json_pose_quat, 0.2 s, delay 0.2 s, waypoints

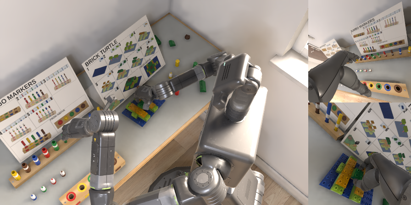R 376 -232 50, 0 0 -100, 95 -30 0, 15, tips 15 25 124, 15 66 125, 6 45 63, -10 42 56, -22 42 51. L 470 136 336, 0 0 -100, -100 0 0, 96, tips 15 12 123, 21 -106 124, 4 -106 125, -13 -107 122, -28 -104 102. Base. Camera 92 596 1455, 14 -51 -85, -95 -32 4
{"right": {"position": [0.376, -0.232, 0.050], "rotation": [0.000, -0.808, -0.590, 0.001], "gripper": 0.015, "thumb": [0.015, 0.025, 0.124], "index": [0.015, 0.066, 0.125], "middle": [0.006, 0.045, 0.063], "ring": [-0.010, 0.042, 0.056], "little": [-0.022, 0.042, 0.051]}, "left": {"position": [0.470, 0.136, 0.336], "rotation": [0.001, 0.707, -0.707, -0.001], "gripper": 0.096, "thumb": [0.015, 0.012, 0.123], "index": [0.021, -0.106, 0.124], "middle": [0.004, -0.106, 0.125], "ring": [-0.013, -0.107, 0.122], "little": [-0.028, -0.104, 0.102]}, "base": [0.000, 0.000, 0.000]}

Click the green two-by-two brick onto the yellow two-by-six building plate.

{"right": {"position": [0.341, -0.225, 0.051], "rotation": [-0.001, -0.808, -0.589, 0.001], "gripper": 0.000, "thumb": [0.016, 0.042, 0.119], "index": [0.017, 0.050, 0.120], "ring": [-0.010, 0.041, 0.057], "little": [-0.021, 0.042, 0.051]}, "left": {"rotation": [0.001, 0.707, -0.707, 0.000]}}
